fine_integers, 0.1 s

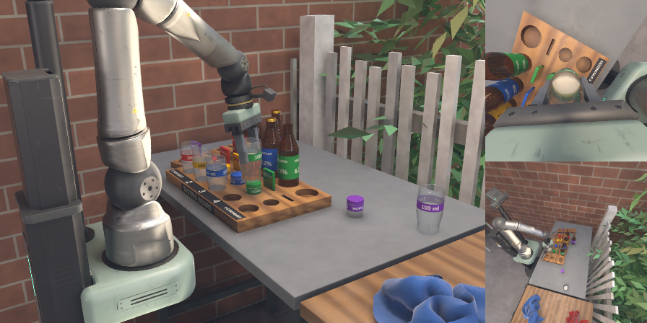R 359 62 148, 9 -15 -98, -85 -53 0, 55. Base. Camera -235 -951 522, 47 83 -32, 86 -50 -3
35907,6177,14797,26608,-14791,2412,5530,0,0,0

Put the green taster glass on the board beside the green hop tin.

32957,8901,13599,26465,-15177,2350,5080,-1,2,0
